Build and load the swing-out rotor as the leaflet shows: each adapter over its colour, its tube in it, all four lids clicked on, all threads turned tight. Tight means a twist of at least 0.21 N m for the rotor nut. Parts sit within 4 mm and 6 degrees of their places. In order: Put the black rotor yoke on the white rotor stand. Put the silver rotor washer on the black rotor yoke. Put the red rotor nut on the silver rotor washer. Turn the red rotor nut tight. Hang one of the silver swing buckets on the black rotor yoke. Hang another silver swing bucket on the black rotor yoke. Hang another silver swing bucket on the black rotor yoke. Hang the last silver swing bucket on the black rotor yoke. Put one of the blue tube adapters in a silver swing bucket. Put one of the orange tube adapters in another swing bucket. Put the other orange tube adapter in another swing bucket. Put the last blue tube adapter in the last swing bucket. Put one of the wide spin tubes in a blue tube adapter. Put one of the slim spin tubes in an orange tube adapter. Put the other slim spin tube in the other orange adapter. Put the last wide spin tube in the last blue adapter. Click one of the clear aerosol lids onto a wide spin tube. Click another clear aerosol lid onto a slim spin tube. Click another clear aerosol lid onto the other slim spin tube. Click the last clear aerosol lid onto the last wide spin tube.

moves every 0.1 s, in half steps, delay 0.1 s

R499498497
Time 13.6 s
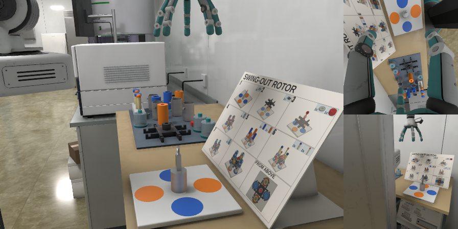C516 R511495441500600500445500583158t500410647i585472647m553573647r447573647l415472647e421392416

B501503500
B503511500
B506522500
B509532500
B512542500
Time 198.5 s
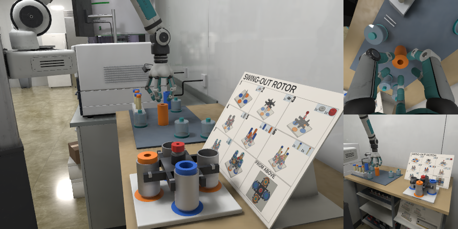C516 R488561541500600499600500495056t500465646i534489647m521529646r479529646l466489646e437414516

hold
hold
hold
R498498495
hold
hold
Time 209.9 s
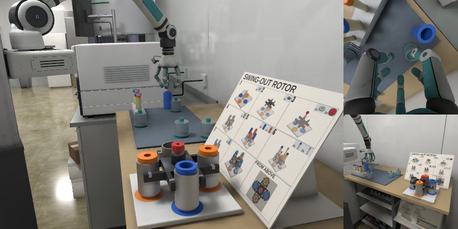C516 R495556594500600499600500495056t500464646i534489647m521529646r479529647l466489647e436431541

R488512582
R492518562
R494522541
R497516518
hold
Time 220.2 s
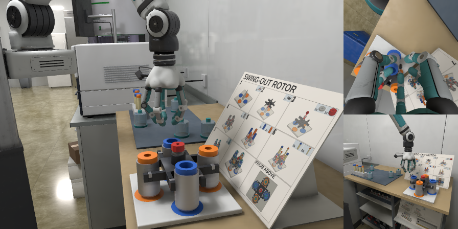C516 R494553435500600500600500495037t500473645i525492645m515522645r485521645l475492645e435413464

R470494604i503499501
R470496604t500497501
R472498605
R472498605
R472496605
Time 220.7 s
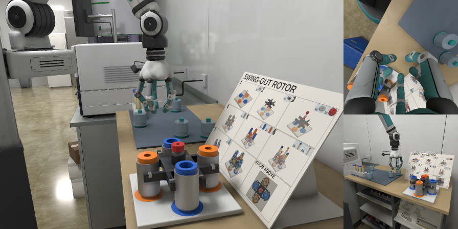C516 R487552464500600500600500495044t500470647i528491646m517524647r483524647l472491647e431406478

R470496604
R470498604
R472498603
R472496603
R472496603
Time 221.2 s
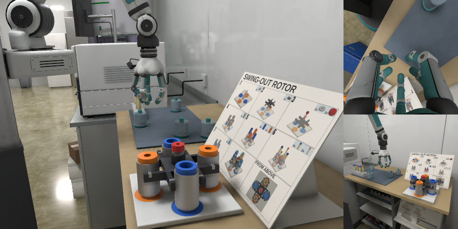C516 R480552493500600499600500495044t500470647i528491646m517524647r483524647l472491647e426402491

R472498605
R472498603
R472496603
R474496604
R474498604
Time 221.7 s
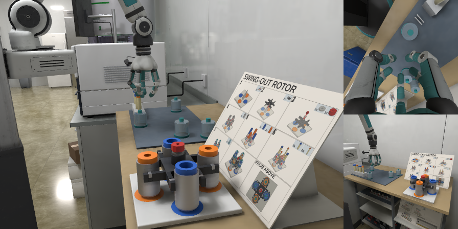C516 R472551522500600499600500494044t500470647i528491646m517524647r483524647l472491647e422402504

R474498604
R472496603
R472496603
R474496604
R474498604
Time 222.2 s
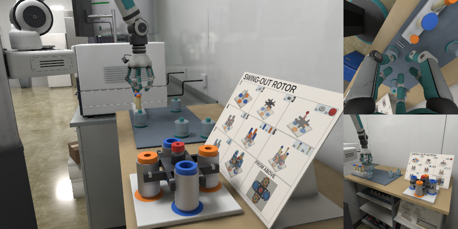C516 R465551551500600499600500495044t500470647i528491646m517524647r483524647l472491647e419404517

R474498604
R473498601
R473496601
R473498601
R475504598
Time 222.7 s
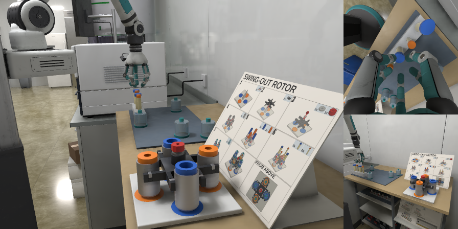C516 R457551581500600500600500495044t500470647i528491646m517524647r483524647l472491647e417409531

R476508590
R479514571
R487520547
R494518526
R496508509
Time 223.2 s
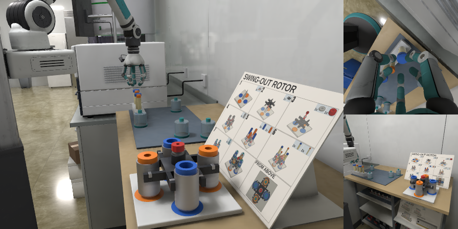C516 R452554603500600500600500495044t500470647i528491646m517524647r483524647l472491647e416417543

hold
hold
hold
hold
hold
R502498494
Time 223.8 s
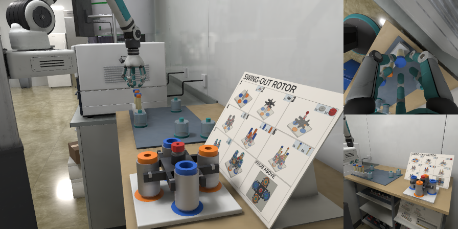C516 R451556604500600500600500495044t500470647i528491646m517524647r483524647l472491647e416418544

R501498492
R500496494
hold
hold
R499518497
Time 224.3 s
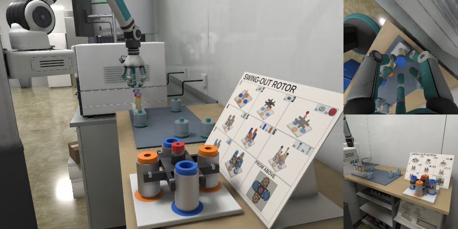C516 R452555604500600500600500495044t500470647i528491646m517524647r483524647l472491647e416418544

R499534497t500502500i499500500m499498500r501498500l502501500
R498536499t500505500i496501500m497495500r503495500l505502500
R499528497
R499514497500500500500t500505500i496502500m497495500r503495500l505502500
Rt500505500i496502500m497495500r504495500l505502500
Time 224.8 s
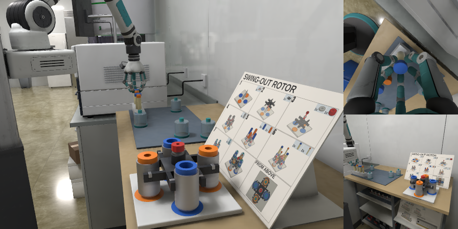C516 R452563604500600500600500495035t500474647i525492646m515520647r485520647l476492647e418422547

Rt500505500i496502500m496495500r504495500l505502500
Rt500500499i495501500m499500499r501499499l501500499
Rt500505497i494502497m495493495r505493495l508502496
Rt500510495i488504493m491487492r509487492l514505492
R499494497t500512495i485505492m489485491r511485491l517506491
R500474496t500510496i488504494m492489494r508488493l513505493
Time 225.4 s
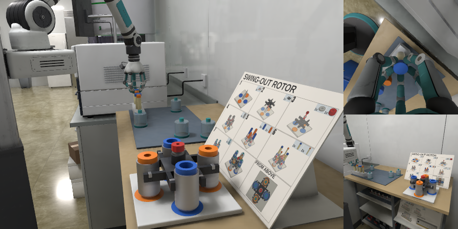C516 R452563604500600500600500495030t500477646i523493646m514518647r487518647l478493647e418422548

R500450496
R499424497
R499404497
R500392496t500510495m491488493r508488493l514505493
R503392488t500511495i486505493m490486492r510486492l516506492
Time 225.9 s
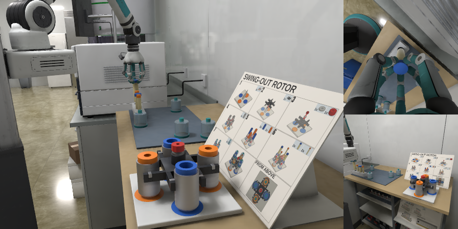C516 R452548604500600500600500495029t500477647i522493646m513518647r487518647l479493647e414414541

R511414457t500513494i484506492m489485491r511485491l517506491
R519440423t500513493i483506491m489484490r511484490l518507490
R524464402
R526480392
R526492390498500499500
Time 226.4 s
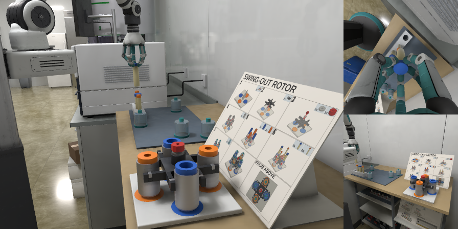C516 R455528590500600501600500495028t500478646i522493646m513518647r487518647l479493646e408402524

R527496392
R526498392
R526498392
R526498390
R526498390
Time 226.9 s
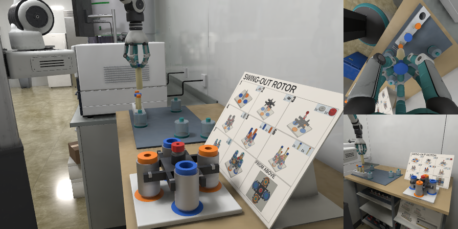C516 R462527560500600500600500495028t500478646i522493646m513518647r487518647l479493646e405396509

R526498390
R527498392
R527498392
R526498390
R526498390
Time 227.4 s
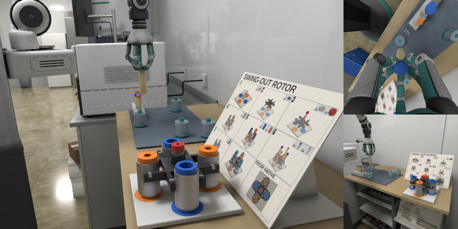C516 R470527531500600500600500495028t500478646i522493646m513518647r487518647l479493646e403394499

R528498390
R528498390
R528500390
R527500392i484507490r510483489
R527498392
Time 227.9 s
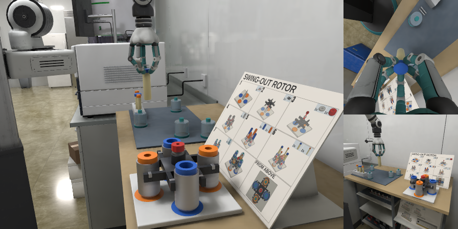C516 R477527501500600501600500495028t500478646i522493646m513518647r487518647l479493646e404394492

R528498390
R528498390
R527498392
R527500392
R528500390
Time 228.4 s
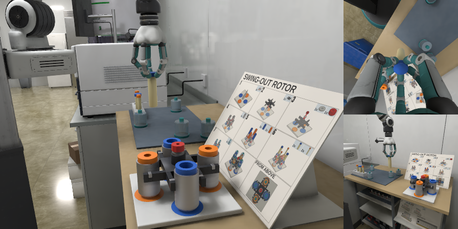C516 R484527471500600501600500495028t500478646i522493646m513518647r487518647l479493646e410395485

R528498390
R527498392
R527498392
R527498392
R527500392
